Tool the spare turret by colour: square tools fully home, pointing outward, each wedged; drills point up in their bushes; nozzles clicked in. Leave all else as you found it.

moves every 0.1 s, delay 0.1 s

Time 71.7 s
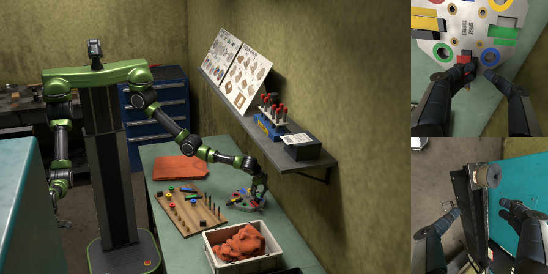C529 R343796550517574435520433429070t500456646i512543647m488543647e322771655 L573835701500600500591500541016t500517645i512484647m488484647e479768731

L495509501
L493513501i500499500
L493518502
L493521503i500497501
L495522504i500496502m500497502
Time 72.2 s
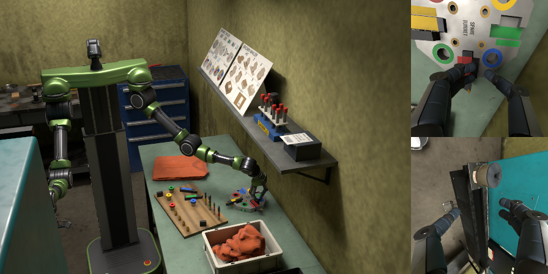C529 R342796550517574435520432429070t500456646i512543647m488543647e322771655 L572837701501600500591499541014t500517645i512486645m488486645e479768731

L495523505m500496502
L496524506i500494504m500494503
L497524506i500492505m500493504
Li500490506m500491505
Li500489506m500490506
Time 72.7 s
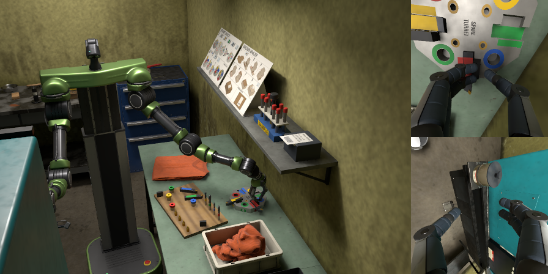C529 R341796550517574435519432429070t500456646i512543647m488543647e322771655 L572837701501600499591499541011t500517645i512489643m488489643e479767731

Li500488507m500489506
Li500487507m500488507
Li500486508m500486507
Li500485508m500486507
Li500484508m500485507
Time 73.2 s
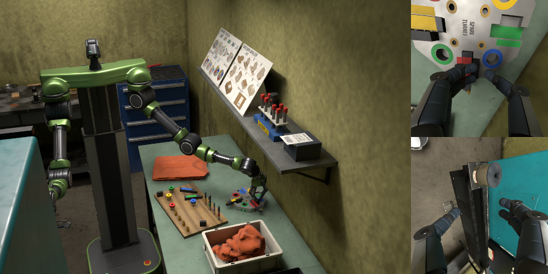C529 R342796550517574435519432429070t500456646i512543647m488543647e322771654 L572837701501600499591499541012t500517645i512488644m488488644e480767731

L495524505i500483508m500484507
L499517505i500483507m500484507
L502510505i500482507m500483506
L503501504i500482506
L502495502m500486504
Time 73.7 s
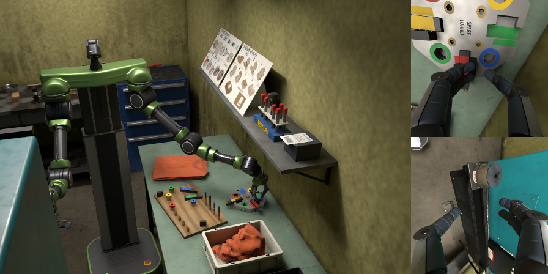C529 R342796550517574435520432429070t500456646i512543647m488543647e322771654 L574836701501600500591500541018t500517645i512482648m488482648e481766731

L499495501
L498496501i500494501m500496500
Li500508497m500509497
Li500513495m500512495
Li500512495m500511496
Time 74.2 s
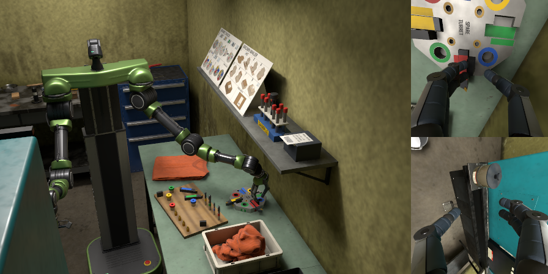C529 R343796550517574435520433429070t500456646i512543647m488543647e322771655 L574835702500600500591500541028t500517645i512471651m488472651e480766731

hold
hold
hold
R499500501
L498498501499500499500t500505500i500496500m500496500
L496495501496497492500t500507500i500495500m500494500
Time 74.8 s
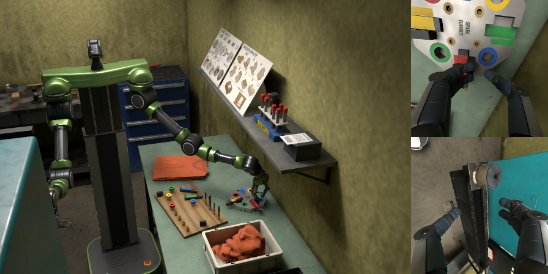C529 R343796550517574435520433429070t500456646i512543647m488543647e322771655 L574835702500600500591500541017t500517645i512483646m488483647e480766731

L491490502493493484500i500495500m500495500
L481479504489482480500t500503500
L471468505485470480500
L460466507478458482500
L453472508472449485500
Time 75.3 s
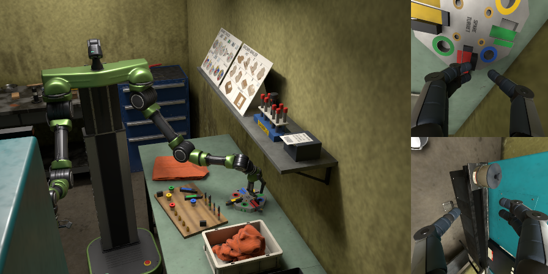C529 R343796550517574435520433429070t500456646i512543647m488543647e322771655 L570828702522597490580488558028t500524646i512478646m488478647e466782736

L449483508467445489500
L449492508463445493500
L449498509460447498500
L449501509458449502500
L449501509457451507500
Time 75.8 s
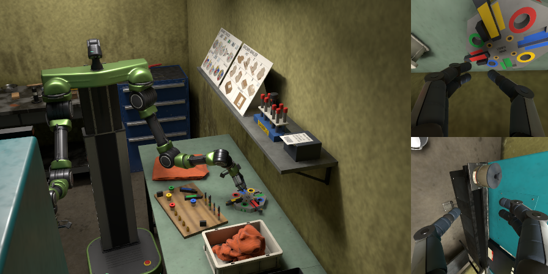C529 R343796550517574435520433429070t500456646i512543647m488543647e322771655 L549821705552582475513522597028t500524646i512478647m488478647e446795744

L449501509456453510500
L450500508456455514500
L450500508456456517500
L450500508457457521500
L450500508458457524500
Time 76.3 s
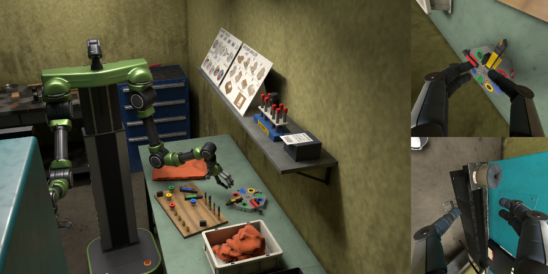C529 R343796550517574435520433429070t500456646i512543647m488543647e322771655 L528821708563570466448570548028t500524646i512478647m488478647e430801755

L450500508460457527500
L450500508462457530500
L450499507466455533500
L451499507471454536500
L452499506477451538500
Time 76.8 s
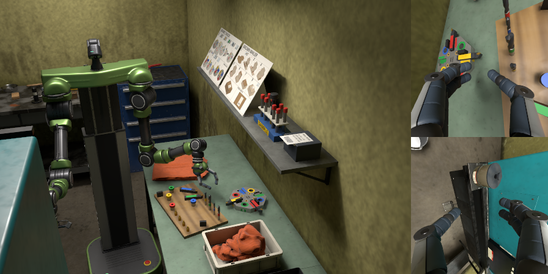C529 R343796550517574435520433429070t500456646i512543647m488543647e322771655 L508821711559573465419551470028t500524646i512478647m488478647e411803763

L453502506482449539500
L454511504486447538500
L456522503490446536500
L462532503497450532500
L468537503503457528500
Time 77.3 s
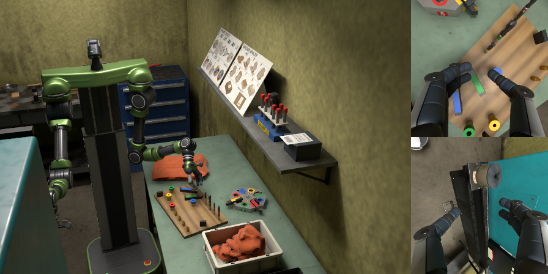C529 R343796550517574435520433429070t500456646i512543647m488543647e322771655 L485824714531593479467490406028t500524646i512478647m488478647e395801769

L477531503509469524500
L484521504512481521500
L492509503509491514500
hold
hold
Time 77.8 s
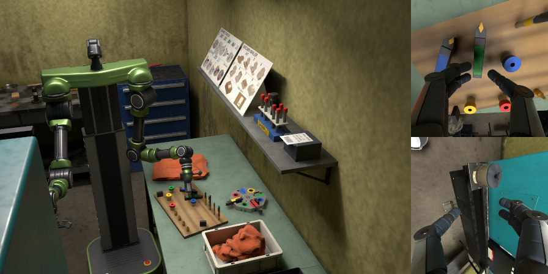C529 R343796550517574435520433429070t500456646i512543647m488543647e322771655 L474836715502600499514499401028t500524646i512478647m488478647e395801772

hold
hold
hold
hold
hold
hold
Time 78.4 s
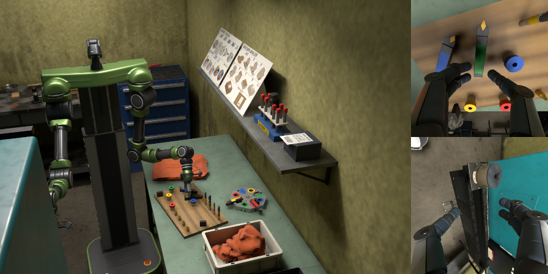C529 R343796550517574435520433429070t500456646i512543647m488543647e322771655 L474836715500600500515500401028t500524646i512478647m488478647e396801771

L500500502
L501501502
hold
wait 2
L500503501
L499507502500501500500
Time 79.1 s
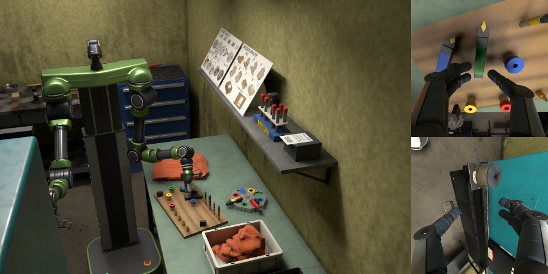C529 R343796550517574435520433429070t500456646i512543647m488543647e322771655 L474837716500600500515500401028t500524646i512478647m488478647e396801771

L499512502
L499514501
L500513501
L500510501
hold
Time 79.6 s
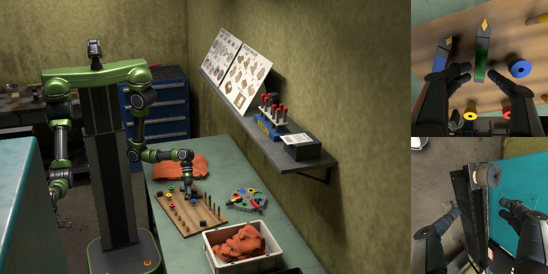C529 R343796550517574435520433429070t500456646i512543647m488543647e322771655 L474842716500600500514500401028t500524646i512478647m488478647e395801772

hold
hold
hold
Lt500495500i500505500m500506500
hold
Lt500495500i500505500
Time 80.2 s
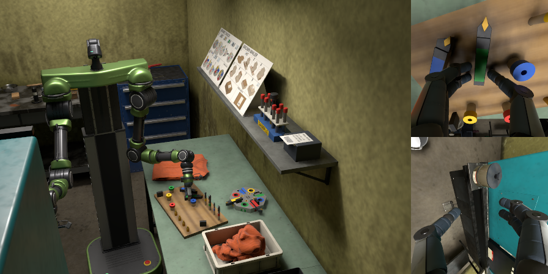C529 R343796550517574435520433429070t500456646i512543647m488543647e322771655 L474843716500600500514500401024t500521646i512479647m488480647e395801772

Lt500495500i500505500m500506500
Lt500495500i500505500m500506500
Lt500500499i500505500m500501500
Lt500494498i500504499m500505498
Lt500484493i500510496m500512495
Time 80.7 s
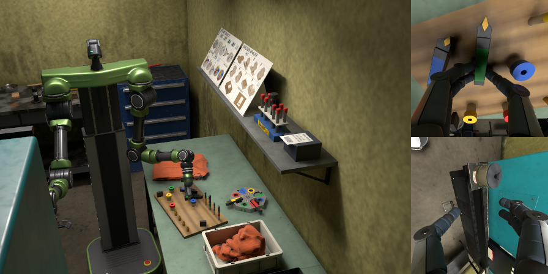C529 R343796550517574435520433429070t500456646i512543647m488543647e322771655 L474843716500600500514500401017t500519646i512484647m488484648e395801772

L500497501t500474488i500517492m500519492
L500492501t500473486i500519491m500521490
L504481501500499500500
L511471501t500475488i500520491
L525465502500498500500
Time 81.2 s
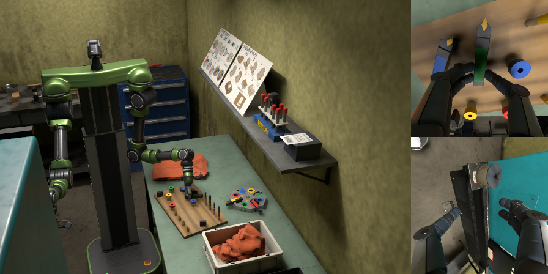C529 R343796550517574435520433429070t500456646i512543647m488543647e322771655 L475840716500600500515500401013t500516644i512485647m488485647e396801771

L540466503500497500500t500476488
L556475504500495500500
L567485505500495500500
L572493505500494499500
L574496505501494499500
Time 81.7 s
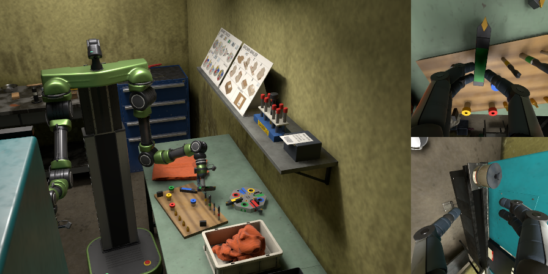C529 R343796550517574435520433429070t500456646i512543647m488543647e322771655 L493829717499600500520500402013t500516645i512485647m488485647e414803762

L574498505501494498500
L574498505501494498500
L574498505502494498500
L574498505502494497500
L574498504502494497500
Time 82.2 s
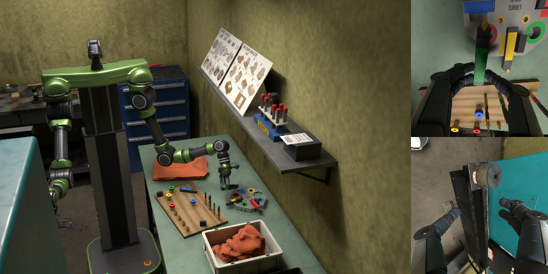C529 R343796550517574435520433429070t500456646i512543647m488543647e322771655 L530829719500600502529502404013t500516645i512485647m488485647e441798756

L573499504502494497500
L573503504502494497500
L570509504502494497500
L561517504501495497500
L549522503501496498500
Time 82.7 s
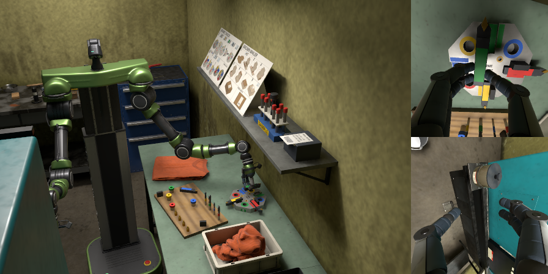C529 R343796550517574435520433429070t500456646i512543647m488543647e322771655 L563831720502600505538504408013t500516645i512485647m488485647e468784752

L531520502501497498500
L516513501
L505506500
hold
Li500521490
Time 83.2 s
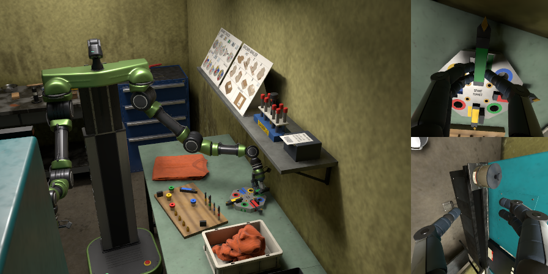C529 R343796550517574435520433429070t500456646i512543647m488543647e322771655 L574839721503600506541504409013t500516645i512485647m488485647e481773750

hold
hold
hold
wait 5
L498496500
hold
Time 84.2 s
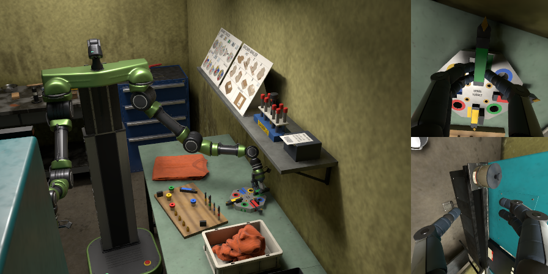C529 R343796550517574435520433429070t500456646i512543647m488543647e322771655 L574839721503600506541504409013t500516645i512485647m488485647e480773750

hold
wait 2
L499498501501500499500
L500499501t500477489i500521489
L499500500501501499500
L499501500
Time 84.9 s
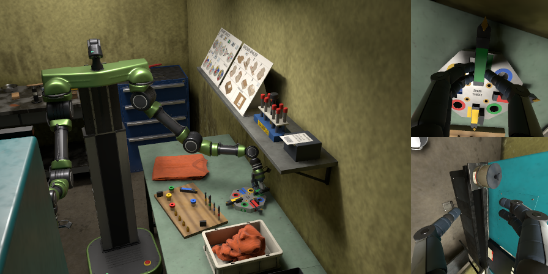C529 R343796550517574435520433429070t500456646i512543647m488543647e322771655 L574839721504600507541505409013t500516645i512485647m488485647e480773750

L499502500
L499503501
L498503501
L498504501
L497502500
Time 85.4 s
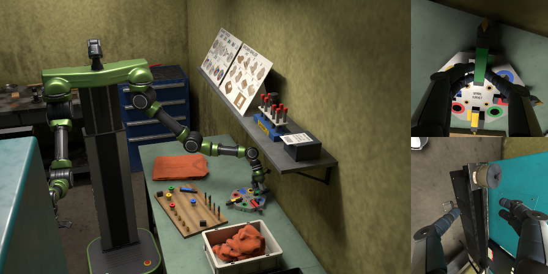C529 R343796550517574435520433429070t500456646i512543647m488543647e322771655 L575840721504600507540505409013t500516645i512485646m488485647e481773750

L496500499
L495498499
L495498499
hold
hold
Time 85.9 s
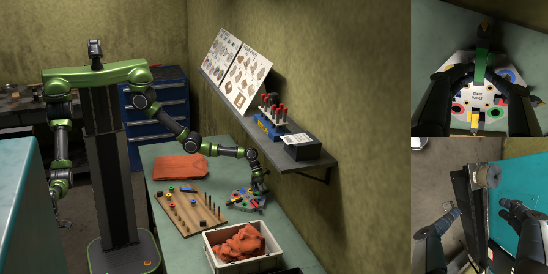C529 R343796550517574435520433429070t500456646i512543647m488543647e322771655 L574842721504600507541505409013t500516645i512485646m488485647e480774750

hold
L497499500t500488496i500511496m500511496
Lt500501500i500501500m500501500
Lt500502500i500499500m500499500
Lt500503500i500498500m500498500
Lt500503500i500497500m500496500
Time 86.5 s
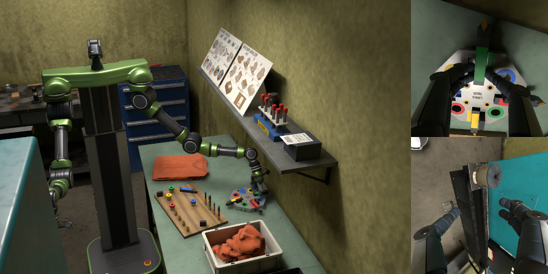C529 R343796550517574435520432429070t500456646i512543647m488543647e322771655 L573842721504600507541505409017t500518645i512484647m488484647e479774750

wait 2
Lt500502500
hold
Lt500502500i500499499
L499496501t500502500
L499491500t500502500
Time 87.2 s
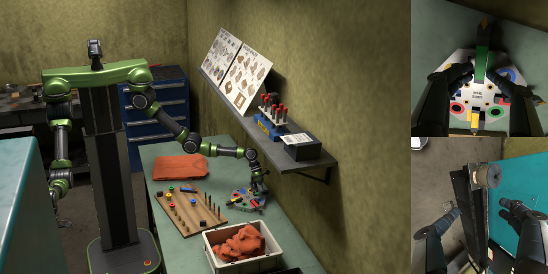C529 R343796550517574435520432429070t500456646i512543647m488543647e322771655 L573842720504600507541505409023t500521644i512481646m488481647e479774750

L496480498t500500501i500499500m500498499
L490468493499501500500m500499500
L478457484499503500500t500500501
L467452475499504501500
L455453466500506501500
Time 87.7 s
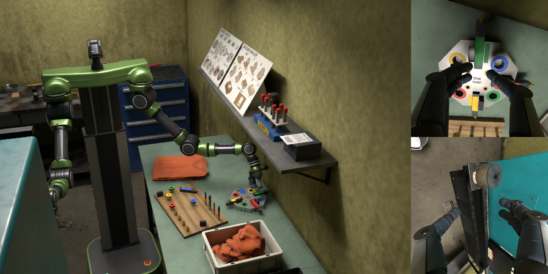C529 R343796550517574435520432429070t500456646i512543647m488543647e322771655 L569830717504600506539504408025t500522645i512480646m488479647e476777749

L447458459499507502500
L442470455499508502500
L441482453499508502500
L440491453499508502500
L440496453499508502500
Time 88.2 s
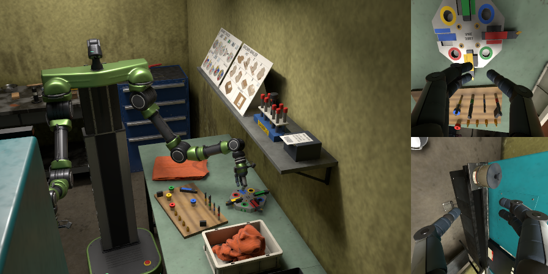C529 R343796550517574435520433429070t500456646i512543647m488543647e322771655 L548816700504600505529504404025t500522646i512480646m488479647e463786744

L440498453498508502500
L441500453498508502500
L441504453498508502500
L441510453498508502500
L442522454498508501500
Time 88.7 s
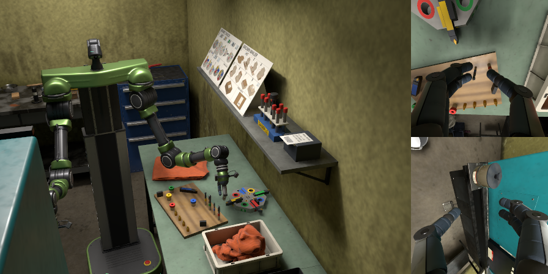C529 R343796550517574435520433429070t500456646i512543647m488543647e322771655 L519816676502600502516502401025t500522646i512480646m488479647e450792739

L443533456498508501500
L450538462499507501500
L460537469499506501500
L473528479
L485518489499502501500
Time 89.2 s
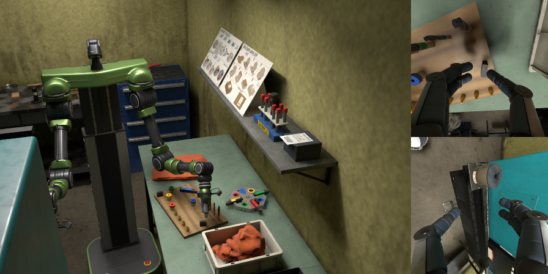C529 R343796550517574435520433429070t500456646i512543647m488543647e322771655 L497831659500600501505501400025t500522646i512480646m488479647e438795737

L493508496
hold
L499500500499500500500
L500499501
hold
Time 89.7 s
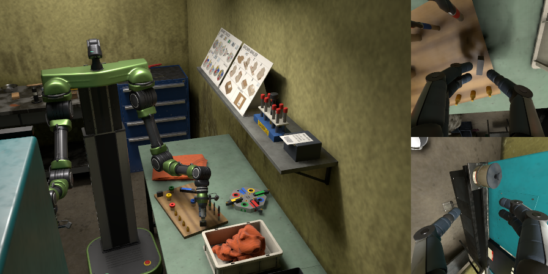C529 R343796550517574435520433429070t500456646i512543647m488543647e322771655 L494834656500600500504500400025t500522646i512480646m488479647e436796737

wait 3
L500500501
hold
hold
L500499501
hold
hold
L500502501500501500500t500497499i500501500m500503499
L500506500t500491497i500506499m500508498
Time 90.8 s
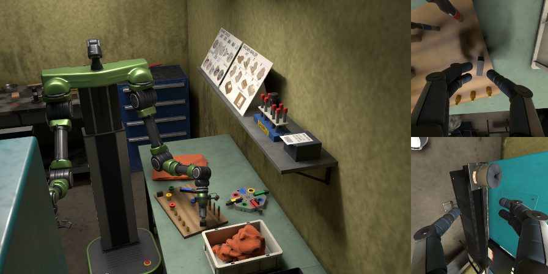C529 R343796550517574435520433429070t500456646i512543647m488543647e322771655 L494834657500600500504500400025t500522646i512480646m488479647e437796737

L500511500500501499500t500496499i500502500m500503499
L499513500t500491497i500507498m500507498
L499512501t500504502i500498501m500497501
L500509501
Lt500507502
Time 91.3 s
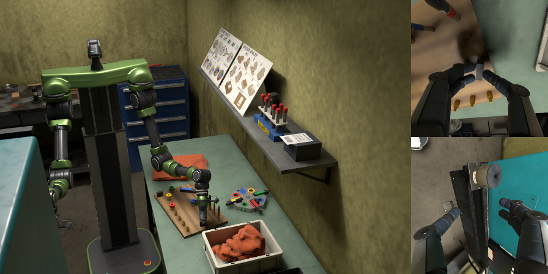C529 R343796550517574435520433429070t500456646i512543647m488543647e322771655 L494839656500600500503500400011t500514643i512485645m488486645e436796737

Lt500503501
hold
L499499501
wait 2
Lt500494500i500505500m500505500
L500499501500501500500
Lt500494500i500505500m500505500
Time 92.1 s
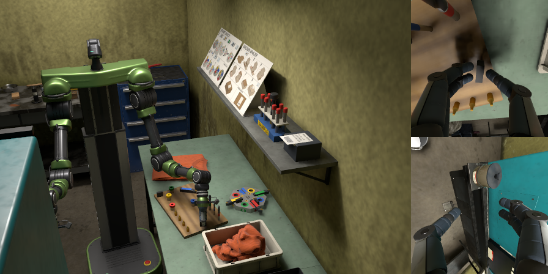C529 R343796550517574435520433429070t500456646i512543647m488543647e322771655 L494840656501600500503500400021t500520646i512481647m488481647e436796738

Lt500494500i500505500m500505500
Lt500494500i500505500m500505500
Lt500498499i500501499m500501499
Lt500493496i500505497m500505497
Lt500487494i500509496m500509496
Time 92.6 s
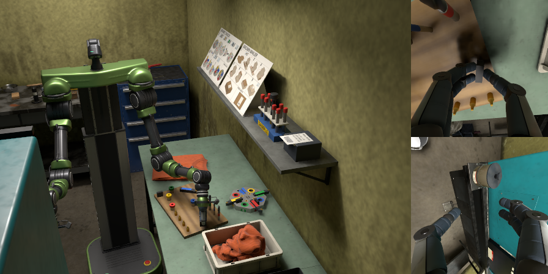C529 R343796550517574435520433429070t500456646i512543647m488543647e322771655 L495840656500600500502500400010t500514646i512486647m488487647e436796738

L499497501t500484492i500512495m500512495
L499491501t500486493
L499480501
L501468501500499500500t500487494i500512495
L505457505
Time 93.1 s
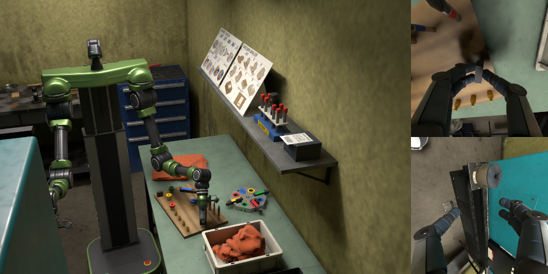C529 R343796550517574435520433429070t500456646i512543647m488543647e322771655 L494836657500600500502500400007t500512645i512487646m488487646e436796737

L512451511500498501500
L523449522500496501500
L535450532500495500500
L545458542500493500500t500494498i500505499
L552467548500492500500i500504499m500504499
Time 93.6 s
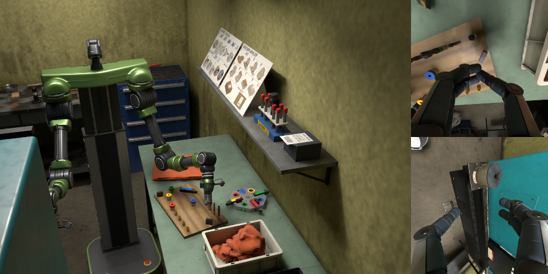C529 R343796550517574435520433429070t500456646i512543647m488543647e322771655 L504815664500600500507500400000t500503641i512495643m488495643e442794736

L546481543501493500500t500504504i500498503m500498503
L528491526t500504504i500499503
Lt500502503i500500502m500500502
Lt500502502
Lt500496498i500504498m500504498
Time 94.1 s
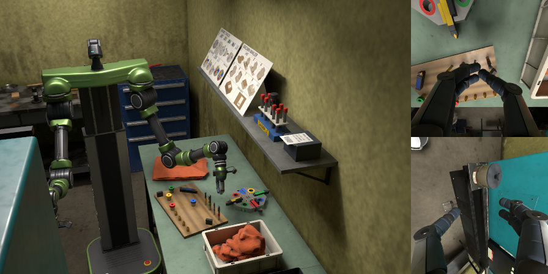C529 R343796550517574435520432429070t500456646i512543647m488543647e322771655 L518809677500600500515500401000t500506645i512493646m488493646e451791738

L498499500t500494497i500505498m500504498
L497499499500502500500t500500498i500499499m500499499
L494500495500505500500t500510501i500490501m500490501
L486503486500512500500t500515501i500486501m500486501
L479509477499519500500t500513502
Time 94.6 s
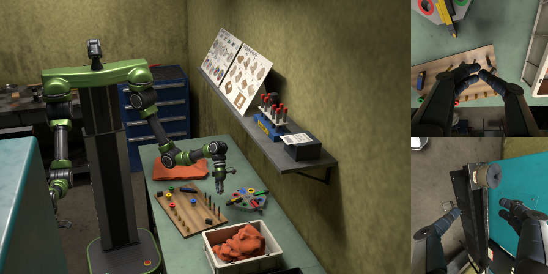C529 R343796550517574435520432429070t500456646i512543647m488543647e322771655 L517809676500600501511500401001t500509644i512491646m488490646e451791737

L474521470499524500500t500508501
L473532470500524500500
L477541476500519500500
L485544485500513500500
L492542493499507500500
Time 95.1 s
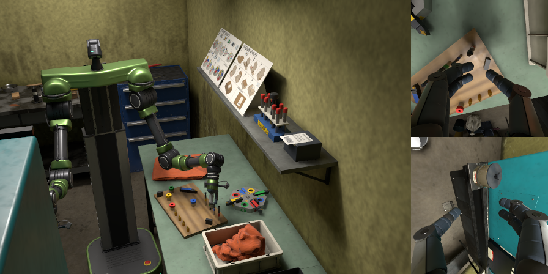C529 R343796550517574435520433429070t500456646i512543647m488543647e322771655 L507821664500600501479501402021t500520646i512481647m488481646e448791734

L496535498
L498524500
L499513501
L500505501
hold
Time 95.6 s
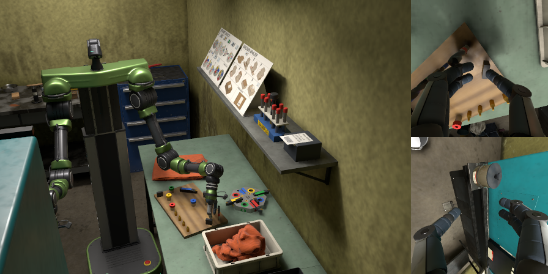C529 R343796550517574435520433429070t500456646i512543647m488543647e322771655 L506834663500600500475500403022t500520646i512481647m488481646e445793735

hold
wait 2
L497500497500499500500
L494502494500497500500
L491508492500496500500
L491514492500495500500
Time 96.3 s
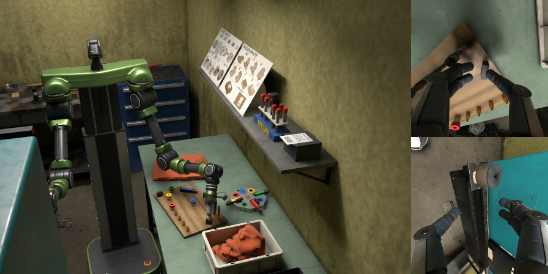C529 R343796550517574435520433429070t500456646i512543647m488543647e322771655 L505834662500600500476500403022t500520646i512481647m488481646e445793735

L493515495
L496512498
hold
L499502501500500500500
hold
